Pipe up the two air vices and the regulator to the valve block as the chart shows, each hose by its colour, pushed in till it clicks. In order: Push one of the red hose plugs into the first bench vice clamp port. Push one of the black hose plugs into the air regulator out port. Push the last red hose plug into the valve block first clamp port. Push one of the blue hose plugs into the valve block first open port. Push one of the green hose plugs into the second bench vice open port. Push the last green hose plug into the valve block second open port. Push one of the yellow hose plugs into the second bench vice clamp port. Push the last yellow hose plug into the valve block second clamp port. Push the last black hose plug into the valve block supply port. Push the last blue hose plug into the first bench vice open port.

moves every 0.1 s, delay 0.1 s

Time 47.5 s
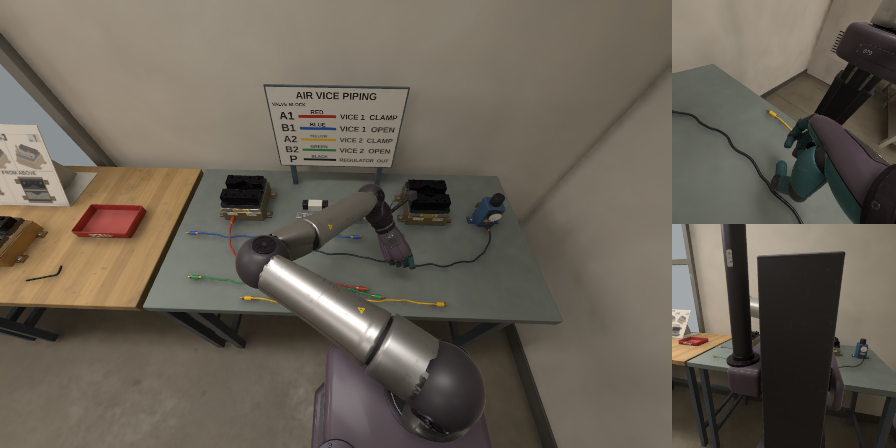C554 R552684347538592510523501403011t518529607i518566608m507544574r490540566l478539560e467611303 E502554

R431506474499522501500e486495474
R433508475499522501500e489495478
R438509476499520501500e491495480
R445510479499518501500e492499482
R456513483500514501500e491520481
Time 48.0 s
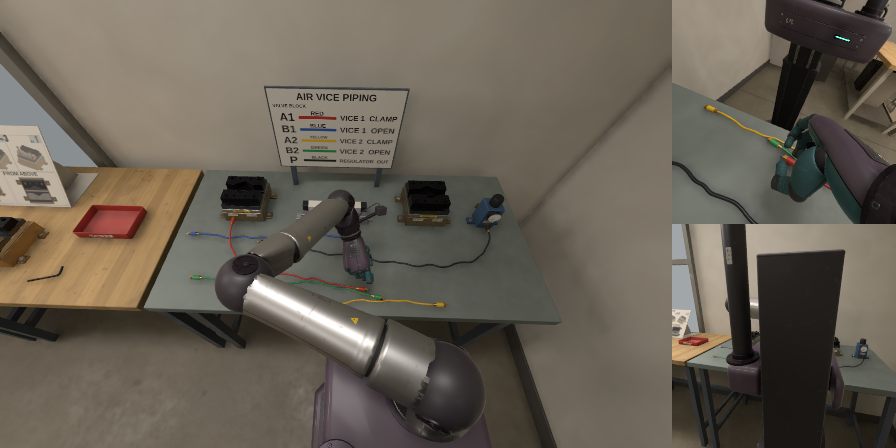C554 R527687338540592499497501400011t518529607i518566608m507544574r490540566l478539560e463611295 E502554

R467514487500511501500
R480512491e494544483
Re497533489
hold
hold
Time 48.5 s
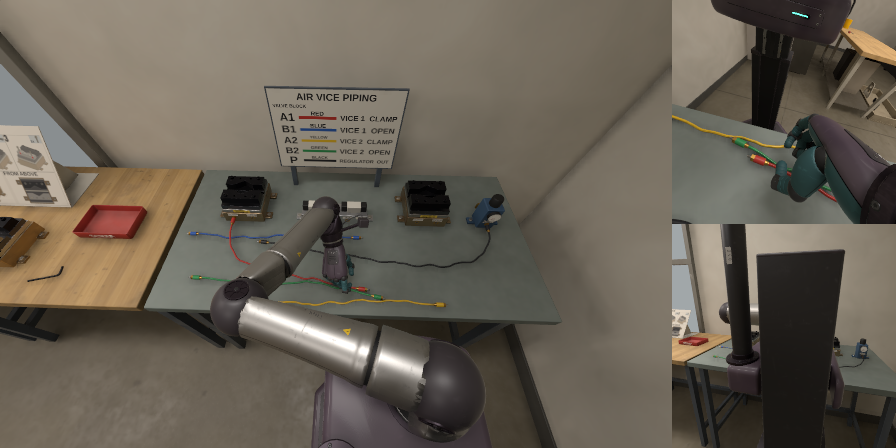C554 R514692333539592494482501402011t518529607i518566608m507544574r490540566l478539560e460622288 E502554

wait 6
R502499499
hold
hold
hold
R507507498
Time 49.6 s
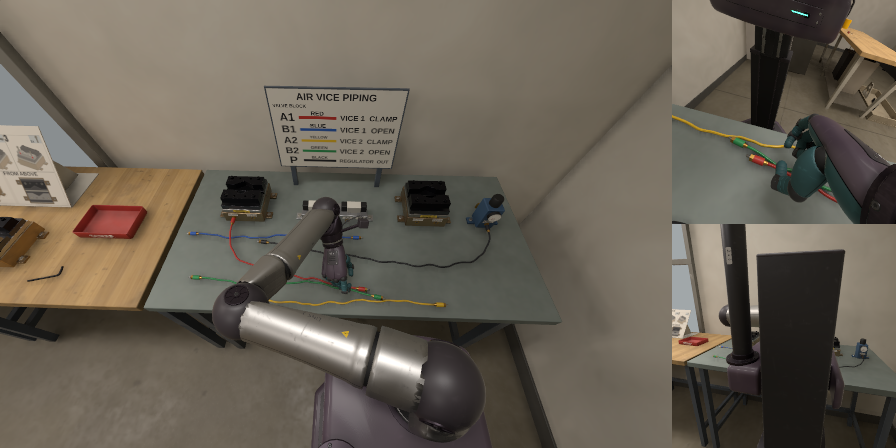C554 R514692333539592493482500402011t518529607i518566608m507544574r490540566l478539560e460623288 E502554

R514514497
R520521496
R522523495500499500500e505518507
R520523495e504518504
R517522496e504517504
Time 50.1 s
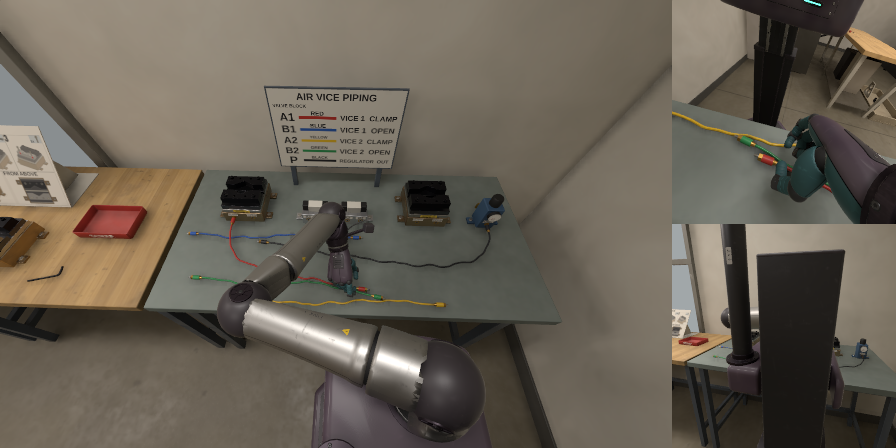C554 R520699332539592493483500402011t518529607i518566608m507544574r490540566l478539560e462628290 E502554

R513519497e504512505
R510516498500499500500e503510503
R506510502500497500500e502508501
R504505507500494500500
R503501511500492500500
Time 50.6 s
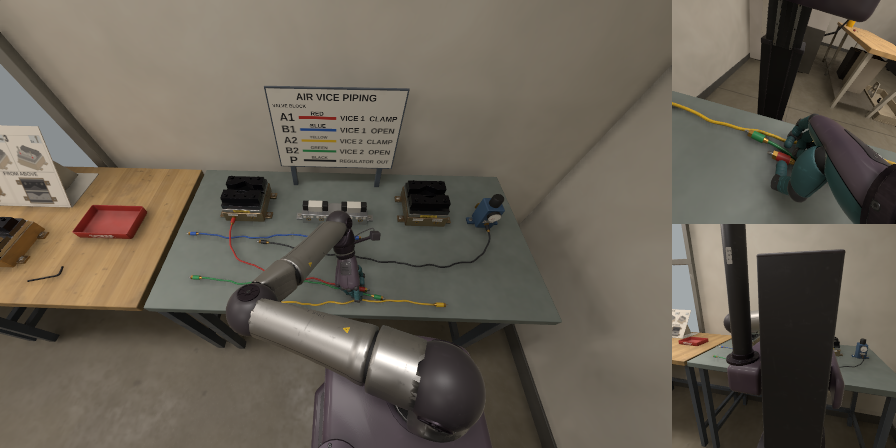C554 R524706331539592494485500401011t518529607i518566608m507544574r490540566l478539560e463633291 E502554

R503500512500491500500
R503502509
R502504505
R501506501
R501507498
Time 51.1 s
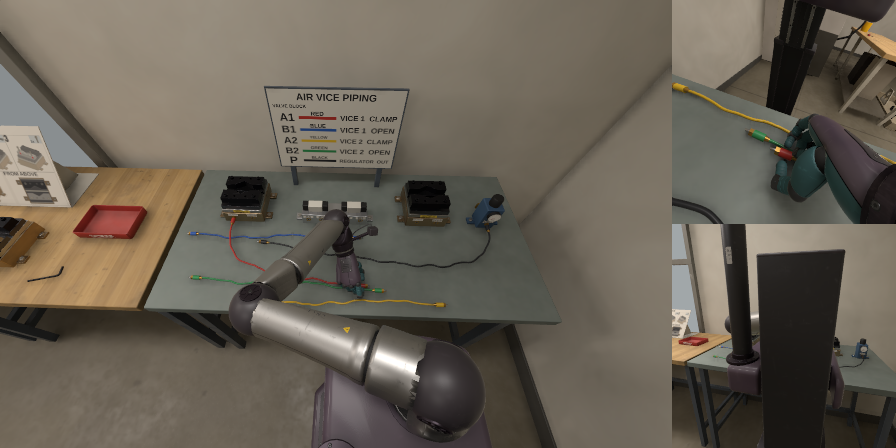C554 R525707335539592497493500400011t518529607i518566608m507544574r490540566l478539560e463634292 E502554

hold
hold
hold
Ri499501503
Ri499502504
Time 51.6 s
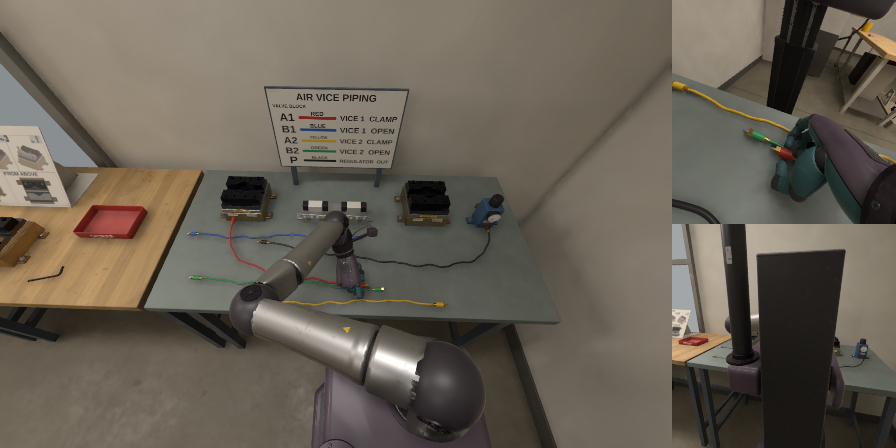C554 R525707335540592497493500400010t518529607i518564605m507544574r490540566l478539560e463634292 E502554

hold
Ri498503504
Rt500505500i499503503
Ri499502502
hold
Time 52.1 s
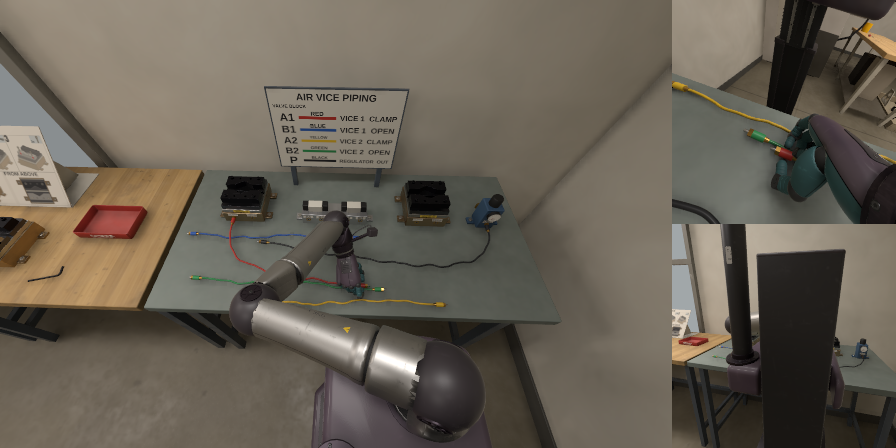C554 R525707335540592497493500400007t518532607i518564606m507544574r490540566l478539560e463634292 E502554

Rt500503500
hold
hold
Rt500499499i500500502
Rt501503497i501495500m500500498r500501498l501501498
Rt500502500i499502502m499500500r500501500l501500500
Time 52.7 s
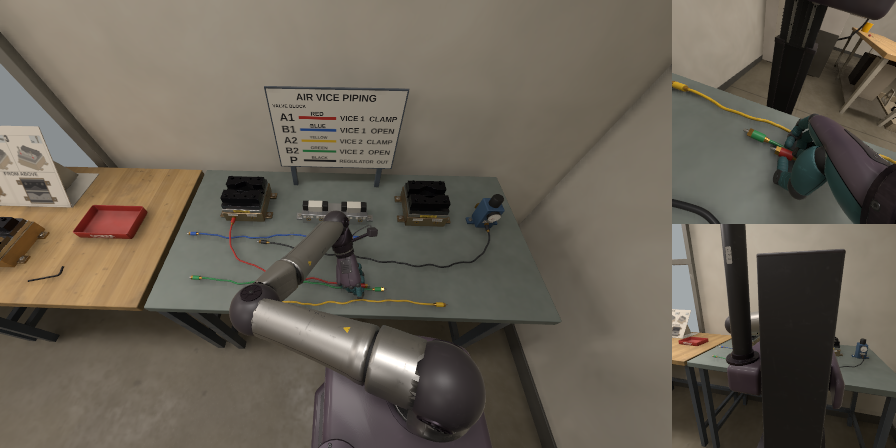C554 R525707335539592497493500400005t518535606i518564605m507544574r490540566l478539560e463634292 E502554

Rm500500501r500500501
Rt500500499i500499501m500500501r500499500
Rt501506496i501493499m500500497r500500497l500500498
Rt502512492i502488496r500500497
Ri501488496m500500497r500500497l501500497
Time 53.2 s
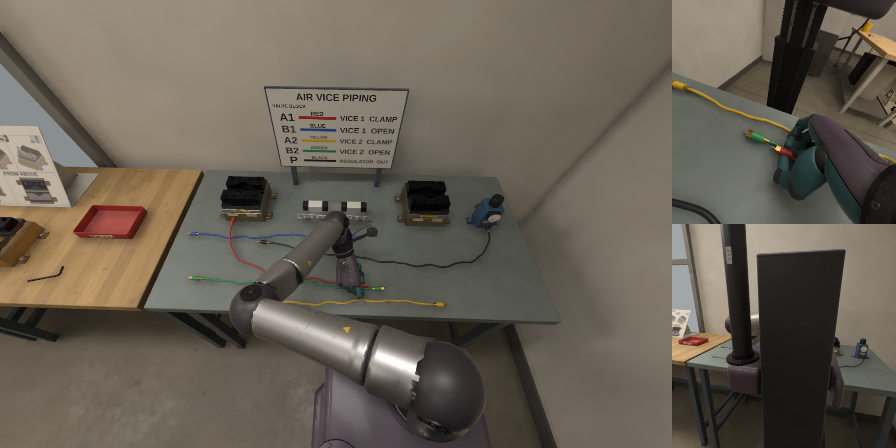C554 R525707335539592497493500400002t518536605i519563605m506544573r490540565l479539559e463634292 E502554

R501501501501499501500m500500497r500500497l501501497
R500495501501498501500m500500497
R498487502500496500500t500510495m500500497r500500497l500500498e496496493
R495478503500492500500t500511494i502488495m500500497r500500497l500500498e494494488
R491472504500489500500i502488495m500500497l500500498
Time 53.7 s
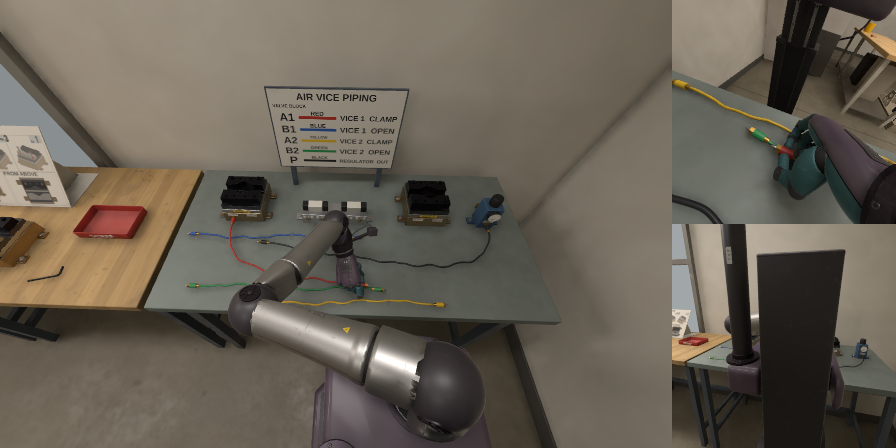C554 R524705335539592498496500400000t519538604i518561606m506544568r490540560l479539555e462633290 E502554

R485470506500485500500m500500497r500501497l500501498
R481471509500482500500t501512493i502487494m500500497l500501498
R477472511500479500500
R474474513500477500500
R473477514500476500500m500501499r499501499l500501499e492493473
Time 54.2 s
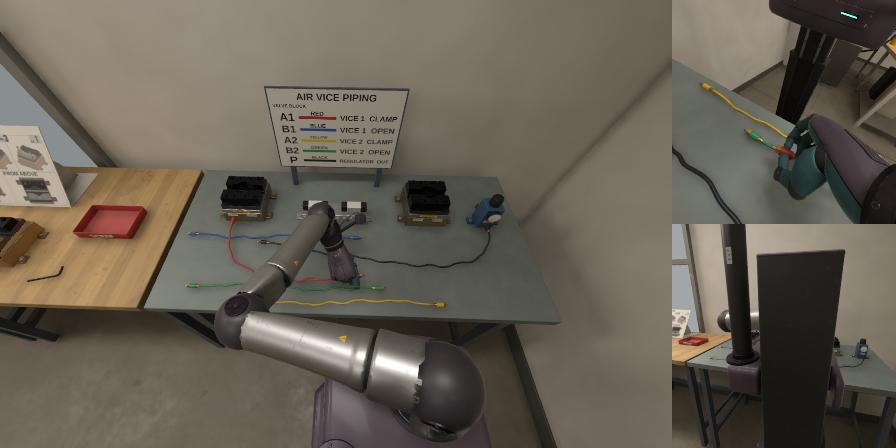C554 R518694339538592507519500402000t519538605i518561607m506544563r490541557l479541552e459627282 E502554

R472480516500475500500
R473483517500475500500
R472485518500475500500r500502499
R473487520501476500500
R472489522501476500500e498501487
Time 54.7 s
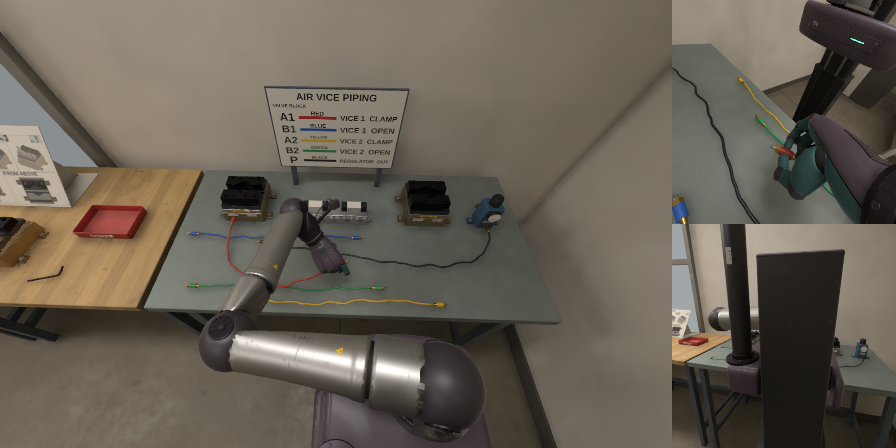C554 R506687347533592519551500414000t519538605i518561607m506545563r490542556l478542551e457625274 E502554

R473492524501476500500
R473495525500475500500
R473497527500475500500
R473500529500475500500
R473502531501475500500
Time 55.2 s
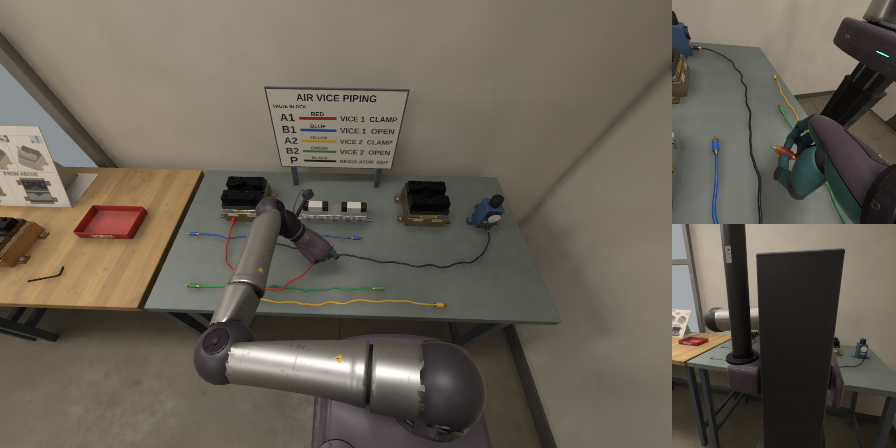C554 R495685358525592530577500436000t519538605i518561607m506545563r490543556l478542551e456626271 E502554

R474505532501475500500
R475508532501475500500e501509503
R476511532500476500500e502511504
R478516530500476500500e502512506
R480520529500477501500e503514505
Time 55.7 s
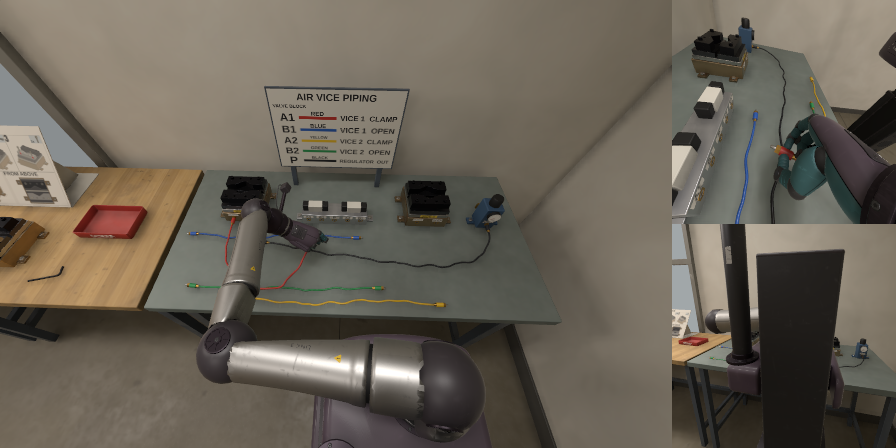C554 R484687371514592536594499465000t519538605i518561607m506545563r490543556l478542551e457628273 E502554

R484526525501479501500
R488530521501481501500
R493530515501485500500
R496528511500488500500
R499519506
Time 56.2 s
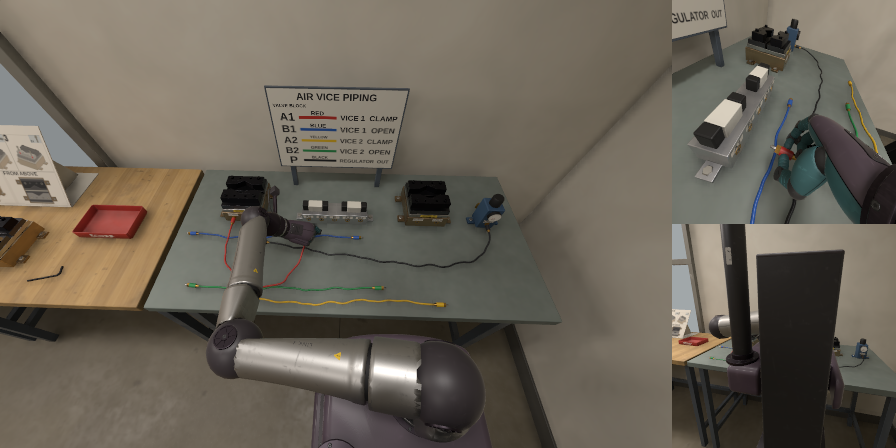C554 R478698381504592539600500491000t519538605i518561607m506545563r490543556l478542551e458634274 E502554

hold
hold
hold
hold
R500499506497498500500
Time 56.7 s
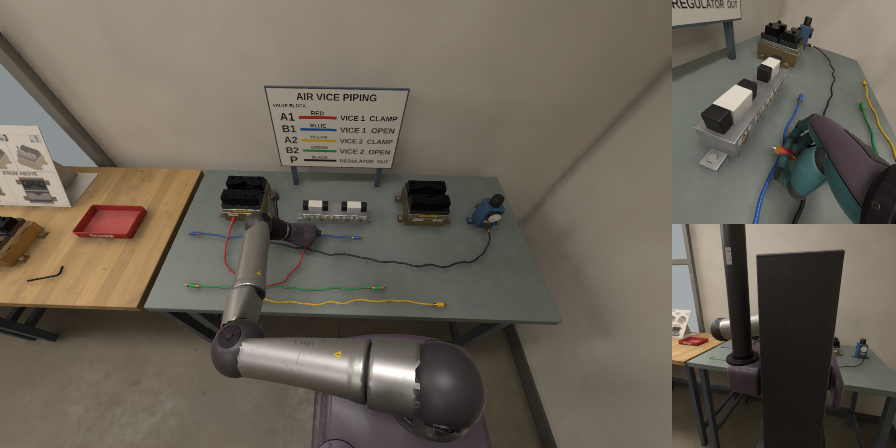C554 R477702382502592539600500496000t519538605i518561607m506545563r490543556l478542551e459636275 E502554

R499499514493497501500
R499499521
R500499523
R501499520
R501498516
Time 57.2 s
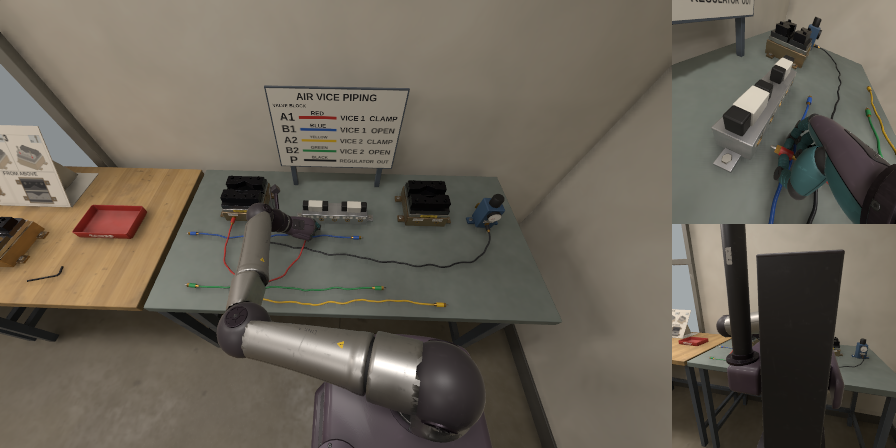C554 R477702388500594533600500498000t519538605i518561607m506545563r490543556l478542551e460634282 E502554

R501498512500500500500
R501499509
R501499506
hold
hold
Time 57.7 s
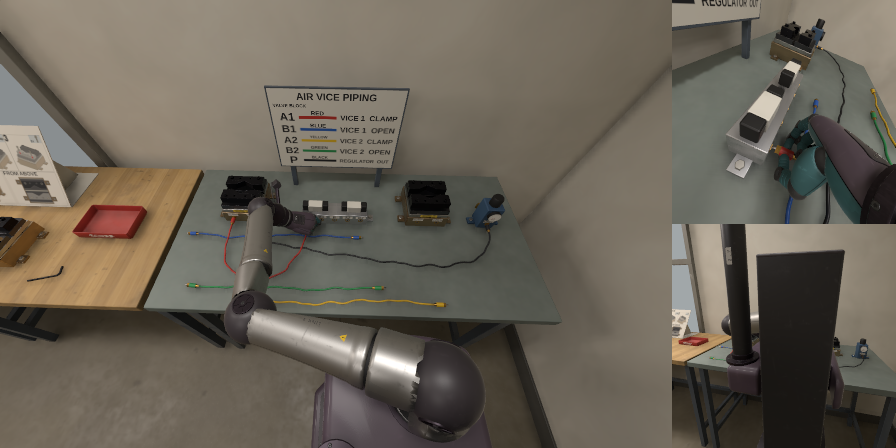C554 R477702392501595533600500498000t518538605i518561607m506545563r490543556l478542551e462634288 E502554

hold
R501499503500500500500t502515491i503485491
R501499504t503521486i505479487
R500499507501500500500t503522485i504479486
R499498509502501500500i503477484
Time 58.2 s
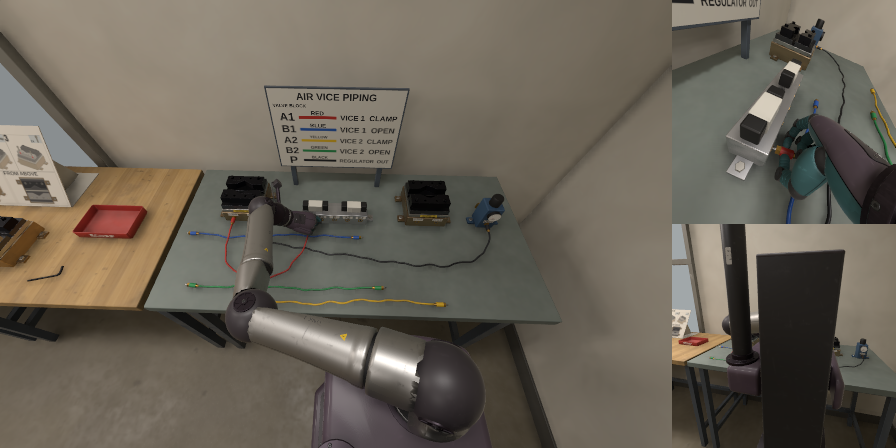C554 R477702393501595532600500497000t517539605i519561607m506545563r490543556l478542551e462634289 E502554

R499499510504505500500
R499499510506507500500
R500500510506502500500e504510502
R502500509506494500500
R503498507500488500500
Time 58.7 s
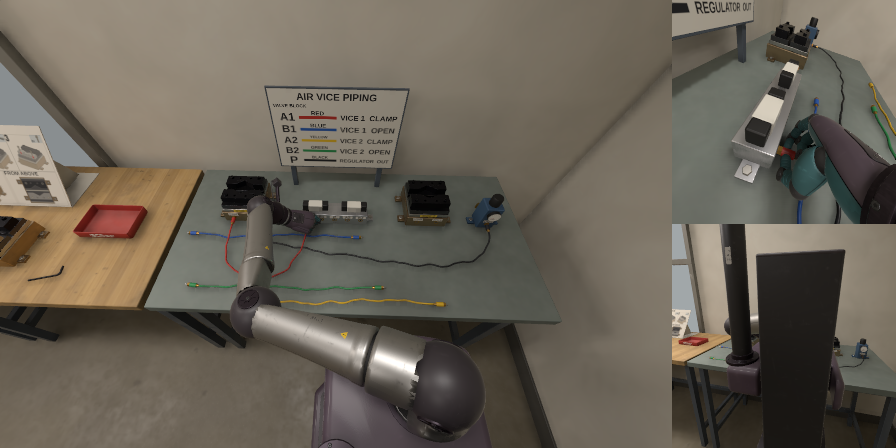C554 R477703396503593538600500492000t515539605i518561607m506545563r490543556l478542551e463635292 E502554

R503496507494488500500
R502495508489495500500
R500495508489503501500
R499496508495508500500
R499497507502509500500
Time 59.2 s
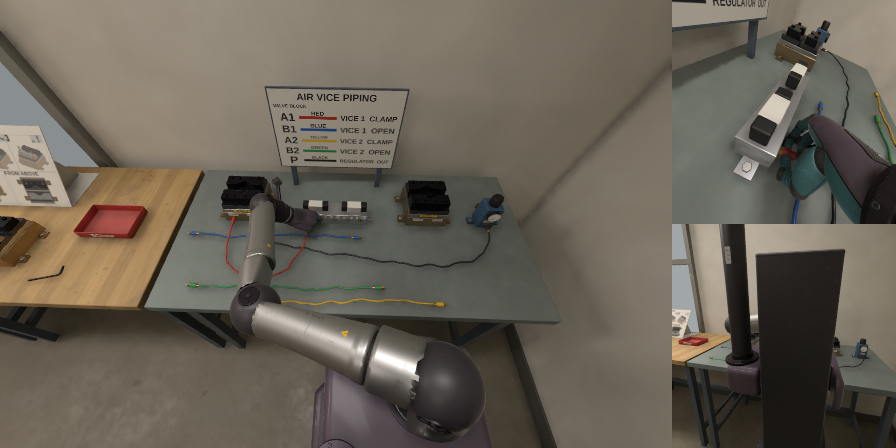C554 R477703396500596529600500499000t515539605i518561607m506545563r490543556l478542551e464634293 E502554

R499497504505504500500
R501498501504498500500
R501498499502495500500
R501498497
R501498497
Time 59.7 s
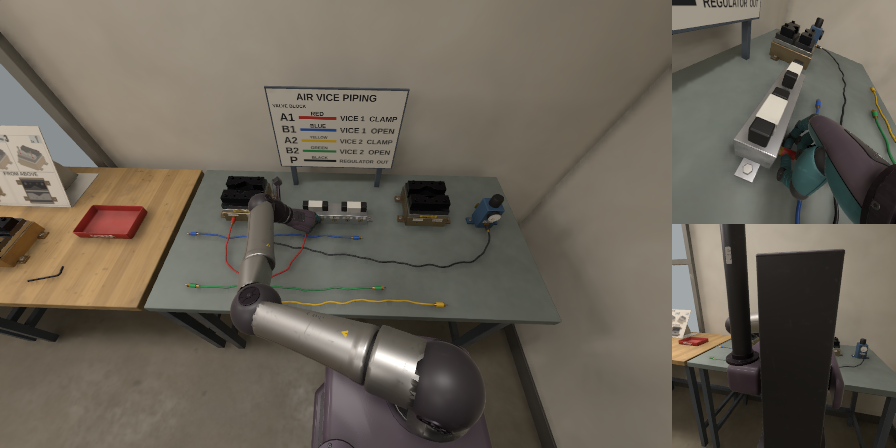C554 R477703395501594533600500496000t516539605i518561607m506545563r490543556l478542551e463634292 E502554

hold
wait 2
Rt504517488i504482489
Rt501506497i501493497
Rt500499500i500501500
R501498500t500497501i500503500
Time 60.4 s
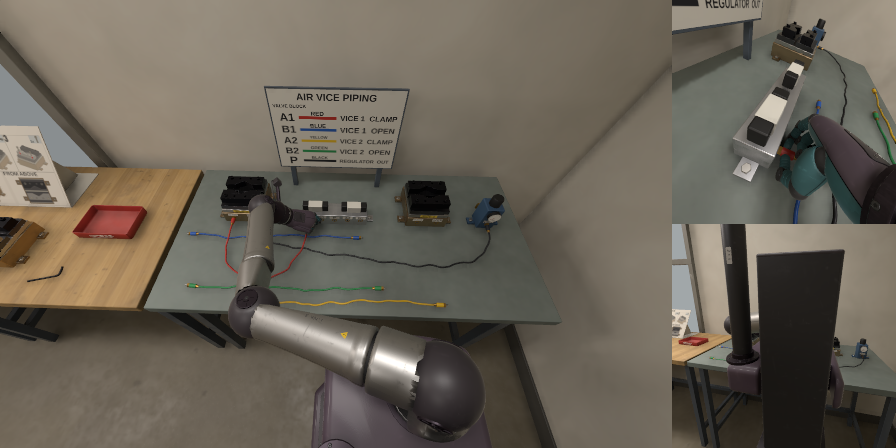C554 R477703395501594533600500497000t516539605i518561607m506545563r490543556l478542551e463634291 E502554

Rt500495501i500505500
Rt501491501i500505500m500499505r500498504l500499504
R501499499m500499506l500499503
Ri500499500m500500506r500498507l501498506
Rm500500506r500500504l500500503
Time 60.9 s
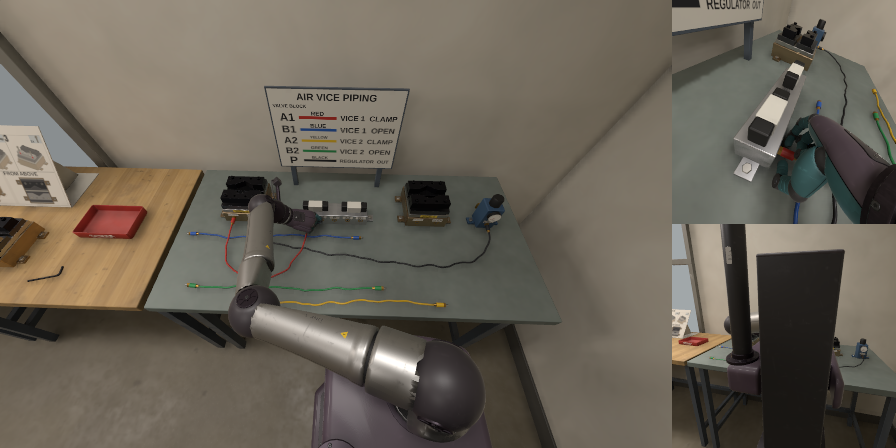C554 R477702395501594533600500497012t517529606i518568608m506544568r490541560l478540555e463634291 E502554

Rm500500506r500500504l500500503
R501498499r500500502l500500502
R501491497502501500500r500500502
R501482495503503500500r500500502
R500472490505507500500l501500501e494493489
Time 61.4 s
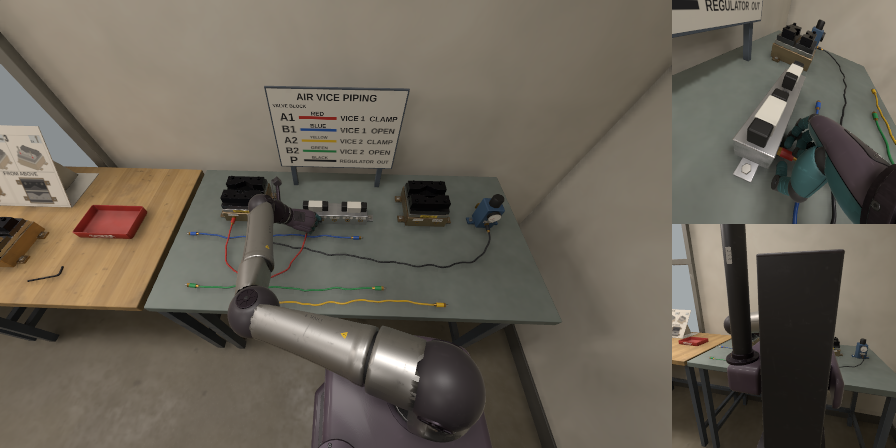C554 R477700394501594534600500496011t517528606i518565608m506544574r490541565l478540558e463633290 E502554

R500465486505511500500r500499501e494491488
R499462483504514499500
R499462481503515499500l500499501
R500467481501515499500
R500473484501513500500
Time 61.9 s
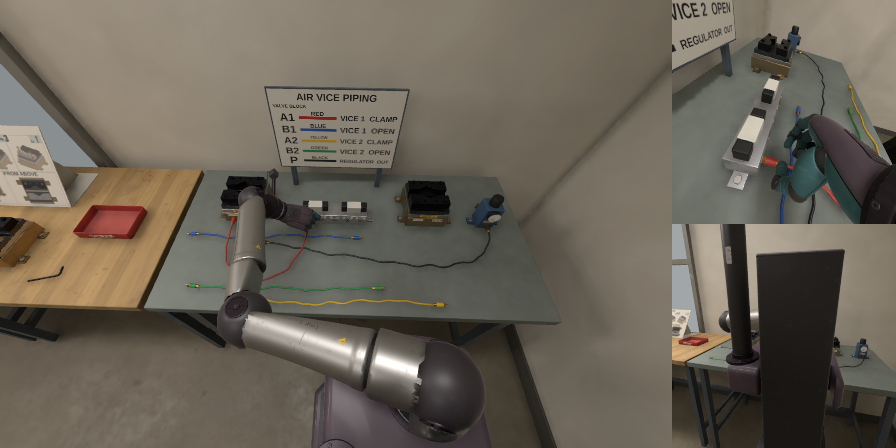C554 R477688389507592538598500481011t517528606i518565608m506544574r490540566l479539559e461630286 E502554

R500483489
hold
R501496497
hold
hold
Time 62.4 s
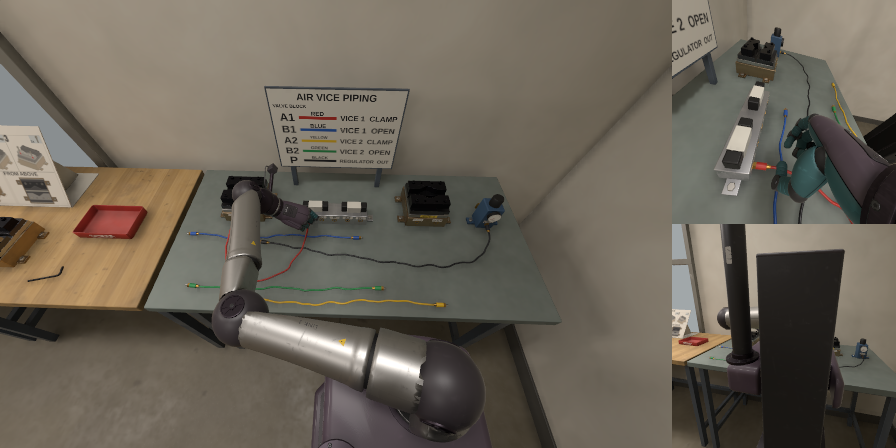C554 R477683386511592538596500472011t517528606i518565608m506544574r490540566l479539560e460626286 E502554

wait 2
R499500498 B500498500
R496500498 B501495500
R492499498 B501492501
R489499498 B502489501
R487499498500501500500 B502487501
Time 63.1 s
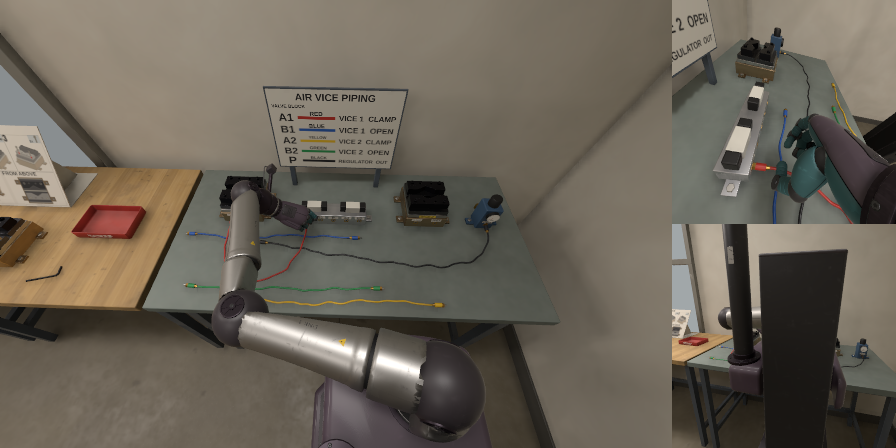C554 R475683386511592538596500472011t517528606i518565608m506544574r490540566l479539560e461626286 E502554

R486499498 B502487501
R486499498 B502488501
R486499498 B502489501
R490499498 B501492501
R494499499 B500496501
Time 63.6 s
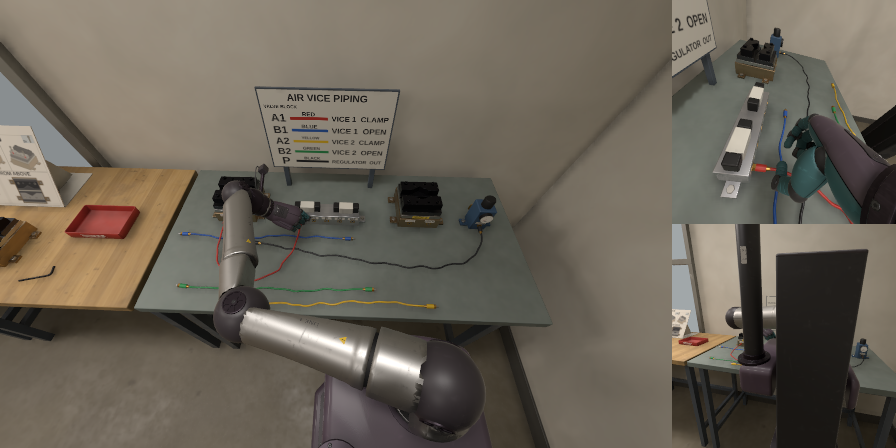C554 R469683385512592537596500471011t517528606i518565608m506544574r490540566l479539560e461625287 E502554

hold
hold
R501499499
hold
hold
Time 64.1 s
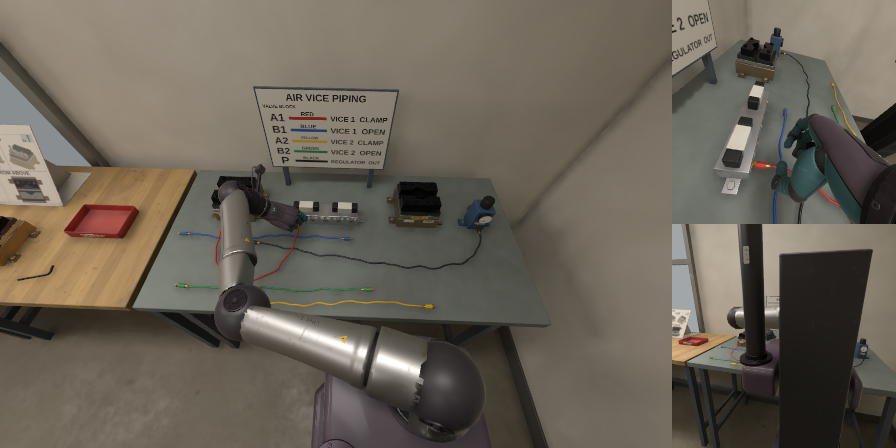C554 R468683385512592537596500471011t517528606i518565608m506544574r490540566l479539560e461625288 E502554

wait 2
R502499499 B500501500
R504499499 B500502500
R505499499 B500503500
R506499499 B500504500
R507499499 B500505500
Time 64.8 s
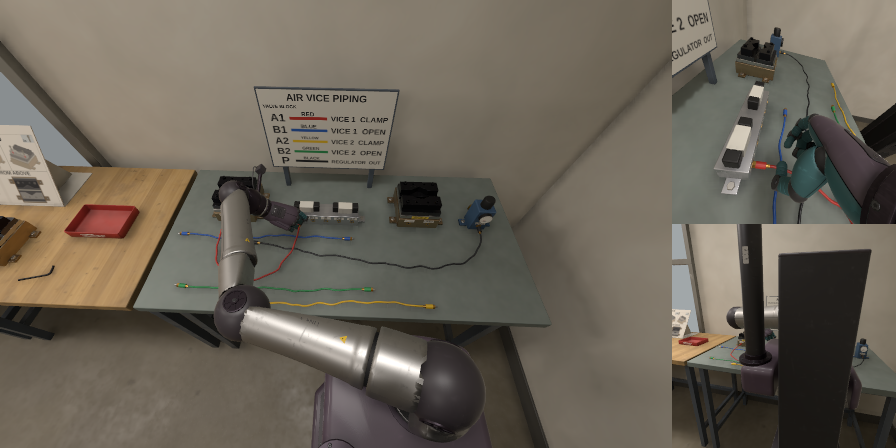C554 R469683385512592537596500471011t517528606i518565608m506544574r490540566l479539560e460625287 E502554

R508499499 B500506500
R509499498 B500507500
R511499498 B500508500
R512499498 B500509499
R514499498 B500510499
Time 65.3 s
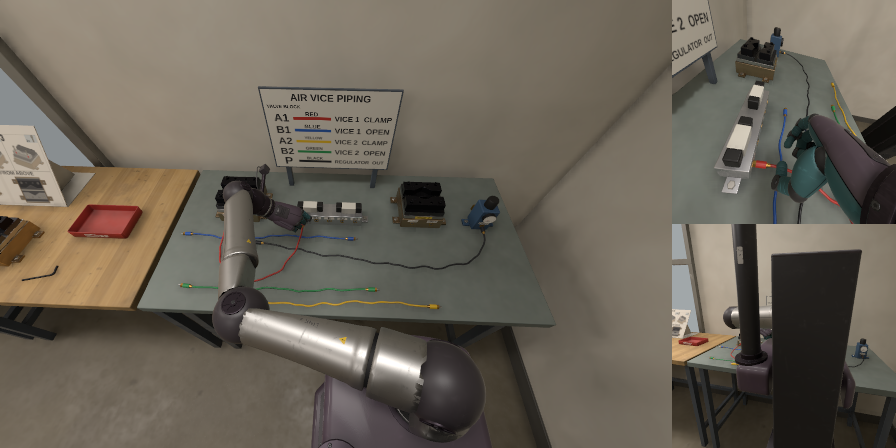C554 R472683385511592537596500471011t517528606i518565608m506544574r490540566l479539560e459625286 E502554

R515499498 B500511500
R516499498 B500512500
R516499498 B500512500
R518499498 B500513500
R519499498 B500514500
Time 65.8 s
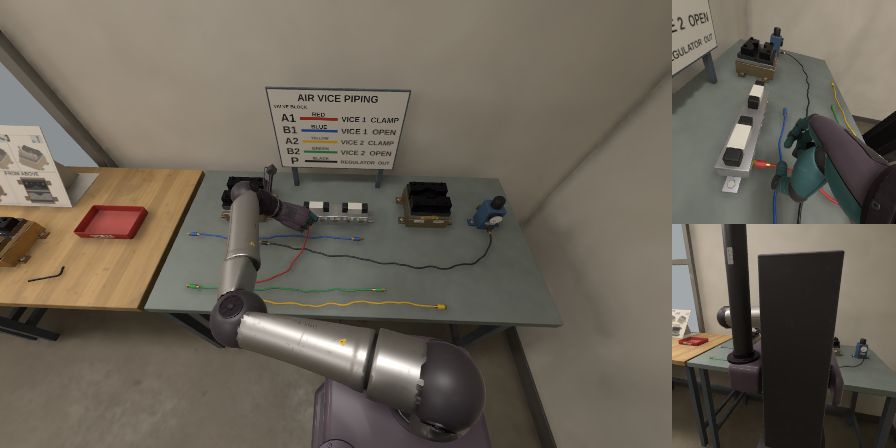C554 R477683385511592537596500471011t517528606i518565608m506544574r490540566l479539560e459625285 E502554

R520499498 B500515499
R520499498e499503496 B500515499
R521499498e499503496 B500515500
R522499498e500505497 B500516500
R522499498e500503497 B500516499
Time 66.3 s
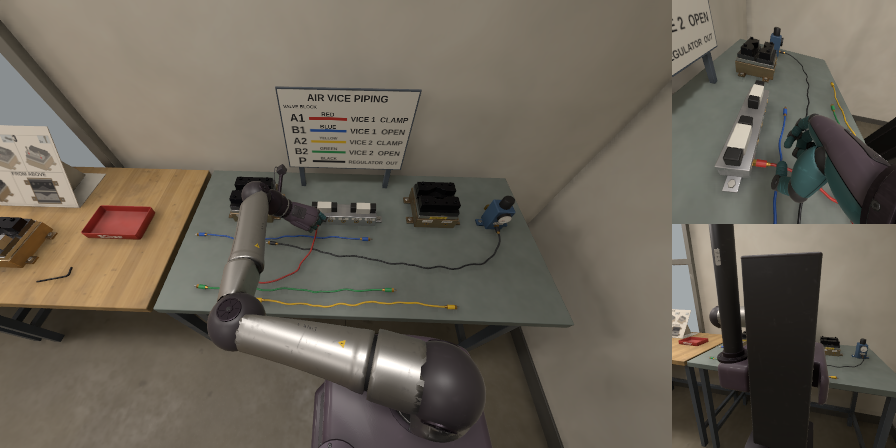C554 R484682384511592537596500471011t517528606i518565608m506544574r490540566l479539560e459624283 E502554

R523499498 B500517499
R523500498 B500517500
R524499498 B500517500
R524499498 B500517500
R524499498 B500517499
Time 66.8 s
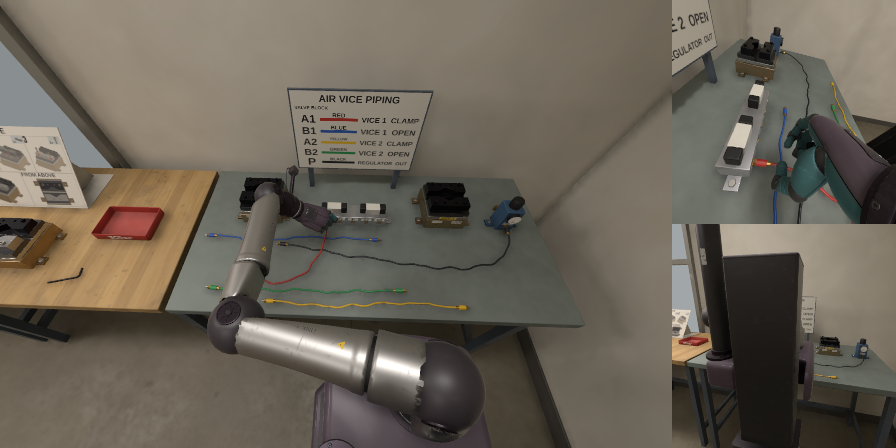C554 R494683384511592537596500471011t517528606i518565608m506544574r490540566l479539560e458625283 E502554

R524499498 B500517499
R524499497 B500518500
R524499498 B500518500
R523499498 B500517499
R523499498 B500516499
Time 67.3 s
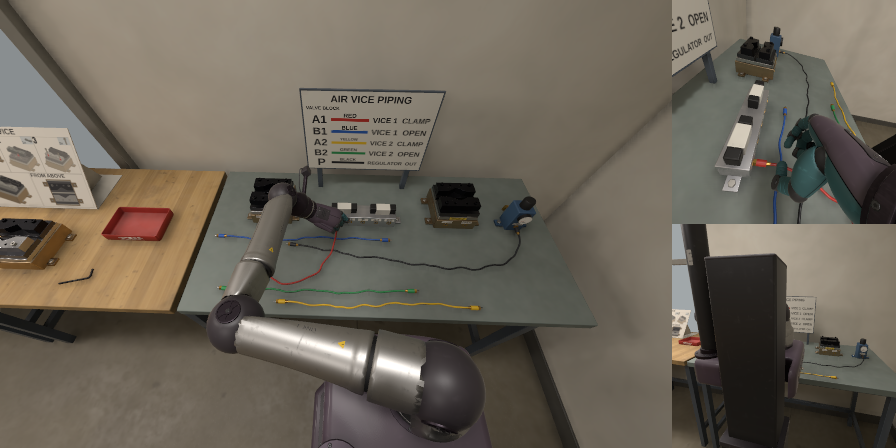C554 R503683384511592537596500471011t517528606i518565608m506544574r490540566l479539560e458624283 E502554

R523499498500499500500e500501500 B500516500
R522499498e501504502 B500516500
R521499498e501503503 B500516500
R521499498 B500515499
R520499498 B500514499
